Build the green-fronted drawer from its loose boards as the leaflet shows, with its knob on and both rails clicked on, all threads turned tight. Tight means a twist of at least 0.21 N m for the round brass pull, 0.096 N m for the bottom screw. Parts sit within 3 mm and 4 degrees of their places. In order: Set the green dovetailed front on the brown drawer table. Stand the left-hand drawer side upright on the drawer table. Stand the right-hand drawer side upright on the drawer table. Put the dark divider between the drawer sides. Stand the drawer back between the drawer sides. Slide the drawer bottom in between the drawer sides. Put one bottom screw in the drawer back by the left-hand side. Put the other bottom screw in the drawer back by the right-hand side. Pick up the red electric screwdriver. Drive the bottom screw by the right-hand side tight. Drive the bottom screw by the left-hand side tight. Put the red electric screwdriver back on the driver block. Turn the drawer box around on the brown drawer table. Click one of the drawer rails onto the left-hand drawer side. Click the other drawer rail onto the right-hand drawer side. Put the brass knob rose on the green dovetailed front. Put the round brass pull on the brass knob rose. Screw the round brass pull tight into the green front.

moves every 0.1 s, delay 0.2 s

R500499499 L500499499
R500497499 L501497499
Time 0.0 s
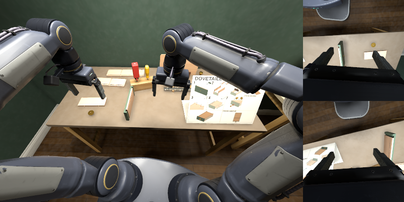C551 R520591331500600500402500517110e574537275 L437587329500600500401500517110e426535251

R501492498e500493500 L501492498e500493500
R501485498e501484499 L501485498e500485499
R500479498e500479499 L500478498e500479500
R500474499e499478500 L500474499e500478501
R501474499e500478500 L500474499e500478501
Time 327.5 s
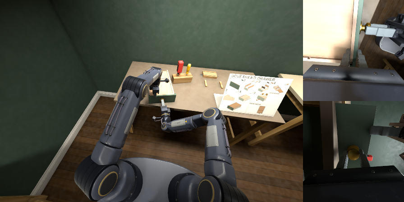C551 R524683398492500600485401499030e581626323 L508673403499600500508500400018e484584335

R499500499496500547500
R499500499495500558500
R499500499495500561500e521537479
R499500499495500561500
R500500499495499562500
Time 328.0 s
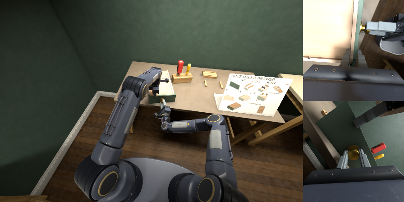C551 R524683398492500600550413504030e587635319 L508673403499600500508500400018e484584335

R500500499495499560500
R500499499495500561500e505527482
R499499499495500561500e501514491
R499499499495500560500e500505497
R499499499495500560500e500500500
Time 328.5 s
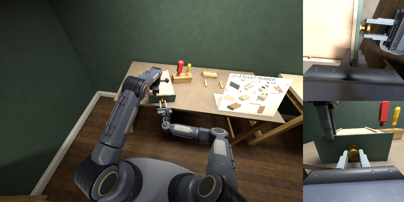C551 R524683398492500600599508508030e594653307 L508673403499600500508500400018e484584335

R499499499495500562500e500500500
R499499499495500561500e500501499
R499499499496500560500e500499500
R499499499496500561500e500501499
R499499499496500561500e500501500
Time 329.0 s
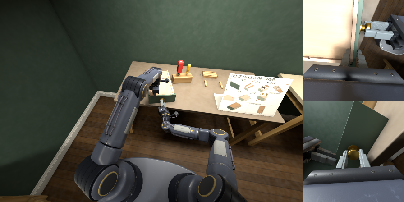C551 R524683398492501600527596501030e594654307 L508673403499600500508500400018e484584335

R500499499496500561500e500499501
R500499499496500560500e500497502
R500499499496500560500e500500499
R500499498496500562500e500501499
R500499498496500560500e499501500
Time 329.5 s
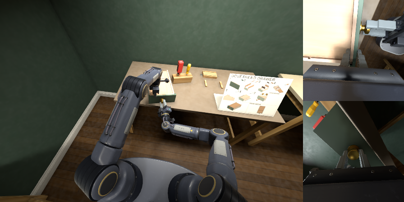C551 R524683398492501600434575494030e594653307 L508673403499600500508500400018e484583335

R499499499495500561500e500502499
R499499499495500560500e499502499
R500499499496500556500e500508495
R500499499497500536500
R500499499499500514500
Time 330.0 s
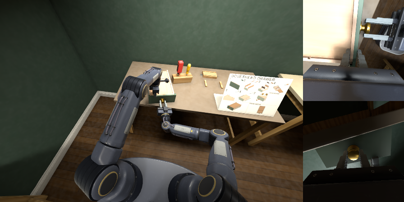C551 R524683398492500600404474492030e594654306 L508673403499600500508500400018e484584335

hold
hold
R500499499500500499510
R500499499500500499509
hold
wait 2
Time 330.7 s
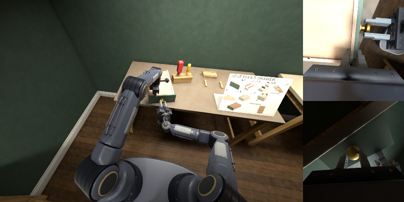C551 R524682398492501600412454493030e594657304 L508673403499600500508500400018e484584335

hold
R499499499501500496500
R499499499503500476500
R499500499504500454500e495472520
R500500499504500443500
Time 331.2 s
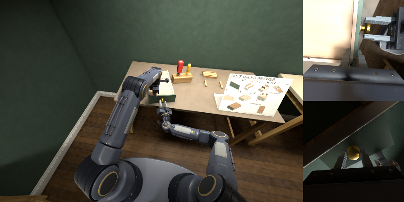C551 R524682398492500600411456493039e594656305 L508673403499600500508500400018e484584335

R500499499505500439500
R500499499505500441500e485465523
R500499500505500440500
R499498500505500440500
R500499499505501441500e485482511
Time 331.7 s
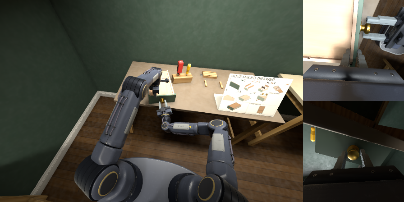C551 R524683398491500600414550492039e590640316 L508673403499600500508500400018e484584335

R500499499505501440500e495495503
R500500499505500440500e501502499
R500499499505500440500e501502499
R500499499505500440500e498499501
R500499499505500440500e498499501
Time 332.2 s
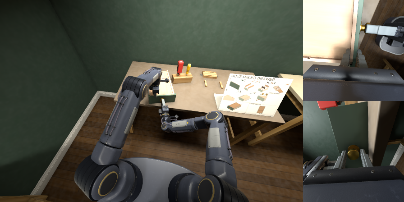C551 R524683398492500600507600500039e585631320 L508673403499600500508500400018e484584335

R499499499505500440500e499502500
R499499499505500440500e500500500
R500499499505499439500e499498501
R500499499505499441500e498500501
R500499500506500440500e501502499
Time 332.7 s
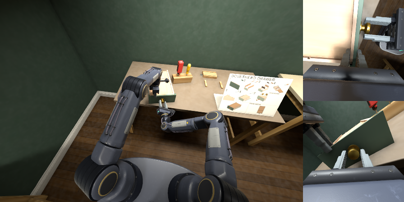C551 R524683398492501600592538507039e585631321 L508673403499600500508500400018e484584335

R499499499506500440500e501503499
R500499499505500440500e498499501
R500499499505500440500e498498501
R500499499505500439500e500500500
R499500499505500440500e501502499
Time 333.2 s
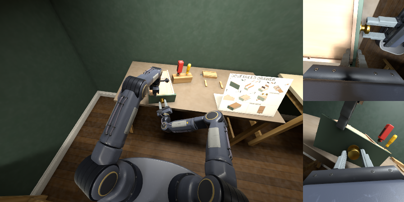C551 R524683398492500600576435506039e584630321 L508673403499600500508500400018e484584335

R499499499504500443500e495494503
R500499499503500464500
hold
R500499499500500498500
hold
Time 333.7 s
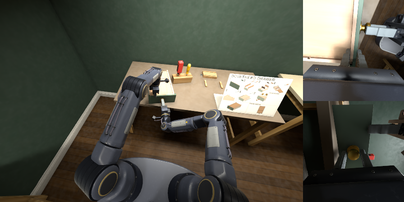C551 R524683398492500600489401499039e583629322 L508673403499600500508500400018e484584335

hold
R499500499500500500461
hold
hold
hold
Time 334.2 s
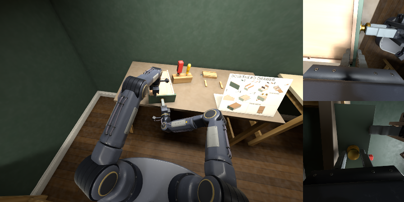C551 R524683398492500600487401499039e582628322 L508673403499600500508500400018e484584335

R500499499500500504500
R500500499498500525500
R500500499496500547500
R500500499495500558500
R500500499495500560500e520536479
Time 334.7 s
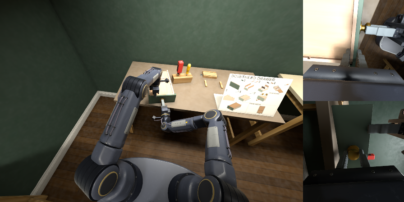C551 R524683398492500600502400500030e584630321 L508673403499600500508500400018e484584335

R500500499495500561500
R500500499495500561500
R500500499495500561500
R500500499495500560500e504521485
R500500499495500560500e501506495
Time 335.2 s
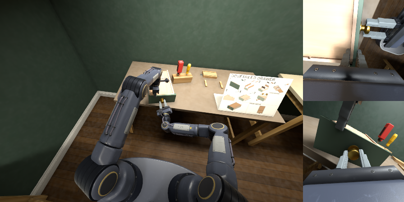C551 R524682398492500600590456507030e593648311 L508673403499600500508500400018e484583335

R500500499495500561500e500502498
R499500499495500561500e500501499
R499500499495500561500e500499501
R499500499495500560500e500497502
R499500499495500561500e500500500
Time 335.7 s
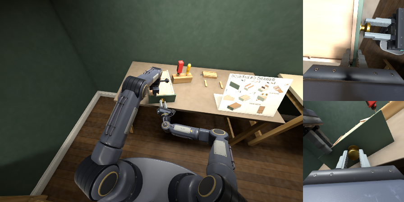C551 R524683398492500600579561506030e594654307 L508673403499600500508500400018e484584335

R499500499495500560500e500501499
R499499498496500561500e500500500
R499499498496500560500e500501499
R499499499496500560500e500501499
R499499499496500560500e500501500
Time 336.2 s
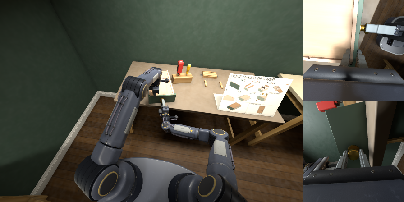C551 R524683398492501600480598498030e594654307 L508673403499600500508500400018e484584335

R499499499496500561500e500501499
R499498499496500560500e500500500
R500498499495500560500e500498501
R500499498495500560500e500502499
R500499499496500557500e499504498
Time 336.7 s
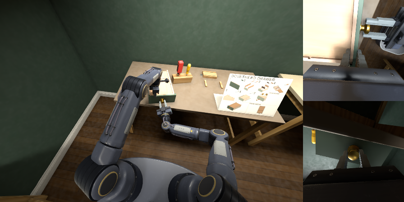C551 R524683398492501600404525492030e594654306 L508673403499600500508500400018e484584335

R500499499498500535500e499502499
R500499499499500514500
hold
hold
R500499499500500499510
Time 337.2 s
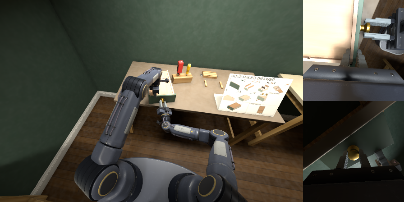C551 R524683398492500600413451493030e594655306 L508673403499600500508500400018e484584335

R500499499500500499509
hold
hold
R500499499501500497500
R499499499502500478500
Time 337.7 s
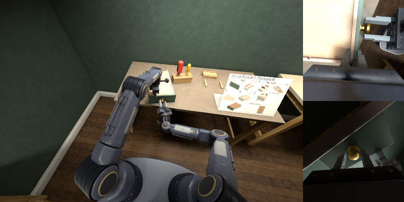C551 R524683398492501600413452493040e594655306 L508673403499600500508500400018e484584335

R499499499504500456500e495473519
R499499499505500445500
R500499500505500444500
R500499500504500445500e485467521
R500499499504500444500
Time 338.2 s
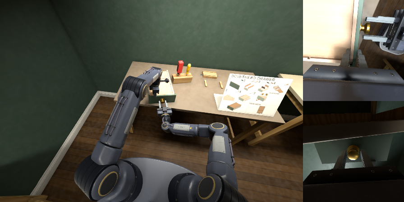C551 R524683398491500600401513492039e593646312 L508673403499600500508500400018e484584335

R500499499505500445500
R500499499505500445500e487484510
R500499500505501445500e494495504
R500499499505501444500e498500501
R500499499505500444500e500499500
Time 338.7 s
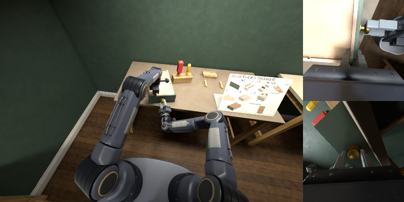C551 R524683398492500600470595497039e585631321 L508673403499600500508500400018e484584335

R499499499505500443500e499500500
R499499499505500443500e500499500
R499499499504500445500e498500501
R500499499505500445500e500500500
R500499499505500443500e503503498
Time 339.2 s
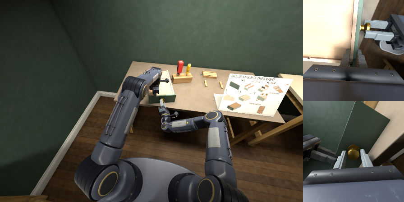C551 R524683398492500600558581505039e584630321 L508673403499600500508500400018e484584335

R500500499505500444500e502505498
R499499499505500444500e499502500
R500499500505500444500e500500500
R500499499505500444500e500500500
R500499499505500445500e500500500
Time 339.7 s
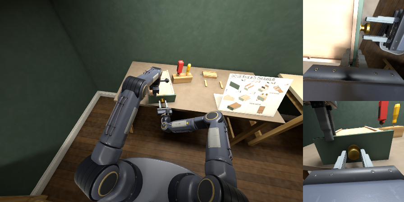C551 R524683398492500600599491508039e585631321 L508673403499600500508500400018e484584335

R499499499504500445500e498499501
R500499499504500445500e498499501
R500499499505500444500e500499500
R500499499505499444500e494493504
R499499499504500448500
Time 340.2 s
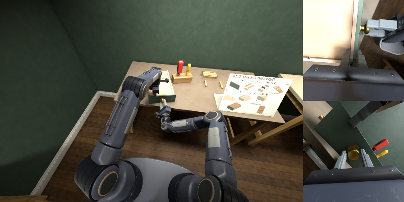C551 R524683398492500600543410504039e584630321 L508673403499600500508500400018e484584335

R499499500503500467500
R499499500501500488500
R501499499
hold
R500500499500500500461
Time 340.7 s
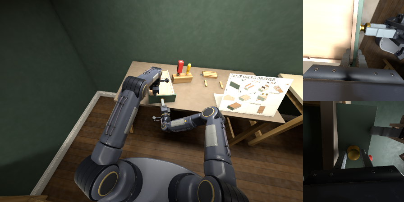C551 R524682398492500600484401499039e580625324 L508673403499600500508500400018e484584335

hold
hold
hold
hold
hold
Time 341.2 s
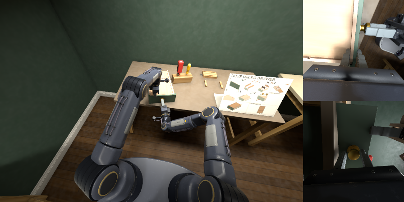C551 R524682398492500600484401499032e580625324 L508673403499600500508500400018e484584335

R500499499499500504500
R500500499498500525500
R500500499496500547500e523527486
R500500499495500558500
R500500499495500560500
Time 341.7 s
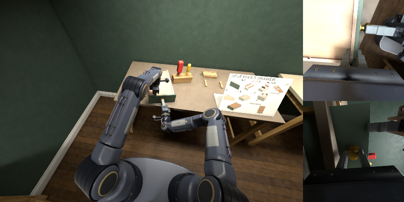C551 R524682398492500600509400501031e582627323 L508673403499600500508500400018e484584335

R500500499495500561500
R500500498494500561500
R500500498494500560500e511537476
R500500498495500561500
R500500498495500561500e503519487
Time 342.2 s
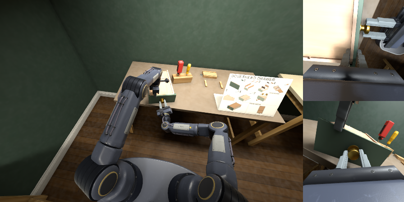C551 R524683398492500600592462507031e592645313 L508673403499600500508500400018e484584335

R499500498495500561500e501503498
R499500499495499561500e500497502
R499500498495499561500e500500500
R499500498495499560500e500501499
R499500498495500561500e500500500
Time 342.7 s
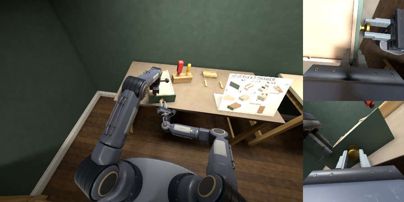C551 R524683398492500600575566506031e594654307 L508673403499600500508500400018e484584335

R499500498496500560500e500501499
R499499498496500561500e500501500
R499499498496500561500e500501499
R499499498496500559500e500502499
R499499498496500561500e500500500
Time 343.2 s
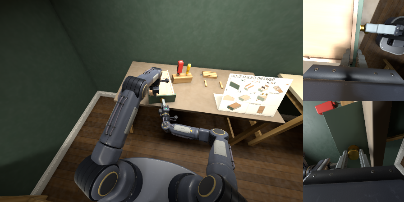C551 R524683398492501600464593497031e594654307 L508673403499600500508500400018e484583335

R499499498496500561500e500501499
R499499498496500559500e500502499
R500499498496500561500e500500500
R500499498495500560500e500497502
R500499498496500556500e500502499
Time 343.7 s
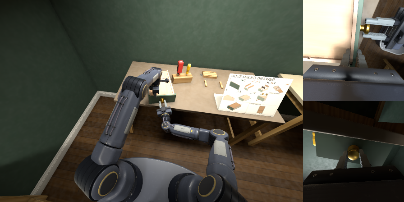C551 R524683398492500600402520492031e594654306 L508673403499600500508500400018e484583335

R500499498498500535500
R500499498499500514500
hold
hold
R500499498500500499510
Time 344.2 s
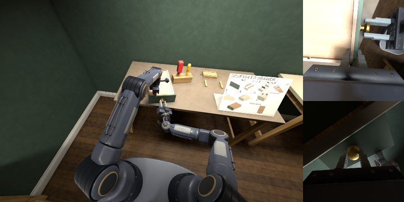C551 R524682398492500600411456493031e594655306 L508673403499600499508500400018e484584335

R500499498500500499508
hold
hold
hold
hold
R499499500502500487500
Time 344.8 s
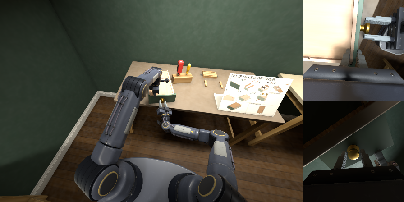C551 R524682398492501600410456493039e594655305 L508673403499600499508500400018e484584335

R499499500503500464500e496477516
R499499499504500446500
R500499499505500441500
R500499499505500440500e485464523
R500499500505500441500
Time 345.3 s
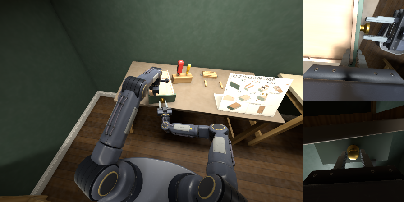C551 R524683398492500600401512492039e593647311 L508673403499600499508500400018e484584335

R499499500505500439500
R500499500505500441500e488482510
R500498499505500440500e496495503
R500500499505501439500e498499501
R500499499505500441500e498499501
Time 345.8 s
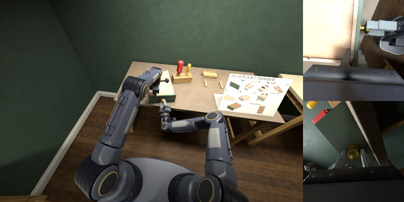C551 R524683398491500600466594497039e585632320 L508673403499600499508500400018e484584335

R500499499505500440500e500500500
R500499499505500440500e499503500
R499499499505500440500e498499501
R499499499505500440500e498498501
R500499499505500440500e499502500
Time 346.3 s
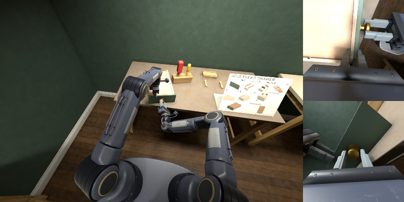C551 R524683398492500600568573505039e585631321 L508673403499600500508500400018e484584335

R500499499505500440500e501503499
R500499499505499440500e499499501
R499499499505499440500e499497501
R499499500505500440500e499501500
R500499499505500440500e501503499
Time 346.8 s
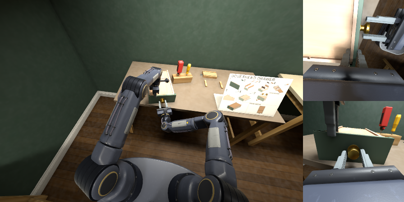C551 R524683398492501600595471508039e585630321 L508673403499600500508500400018e484584335

R500499499505499441500e498500501
R500499499505499439500e499497501
R499499499505500439500e493493504
R500500499504500453500
R500499500502500477500
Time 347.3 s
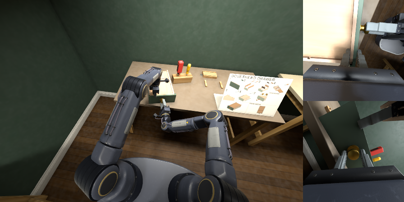C551 R524683398492501600517402502039e584630321 L508673403499600500508500400018e484584335

R500499499501500493500
R500499499
hold
R500499499500500501461
hold
hold
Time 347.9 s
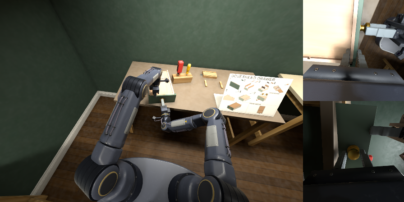C551 R524683398492500600485401499039e581627323 L508673403499600500508500400018e484584335

hold
hold
hold
R499500499499500512500
R499500499497500534500
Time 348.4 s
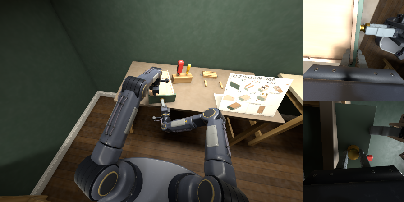C551 R524683398492500600486401499031e581627323 L508673403499600500508500400018e484584335

R499500499495500550500
R500500499495500555500e521533482
R500500499495500558500
R499500499495499558500
R499500499495499558500
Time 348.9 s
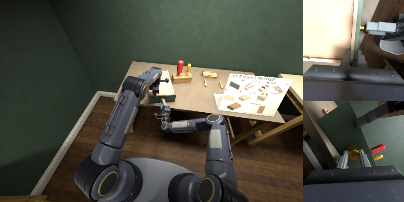C551 R524683398492500600546411504031e588636318 L508673403499600500508500400018e484584335

R499500499495500558500
R500500499495500557500e505526482
R499499499496500557500e502514490
R500499499496500557500e500504497
R500499499495500558500e500501500
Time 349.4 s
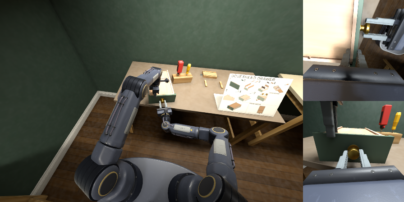C551 R524683398492501600600496508031e594653307 L508673403499600500508500400018e484584335

R500499499495500558500e500501500
R500499499495501558500e499501500
R500499499495501559500e499500500
R500499499495500559500e499501500
R500499499496500558500e500501499
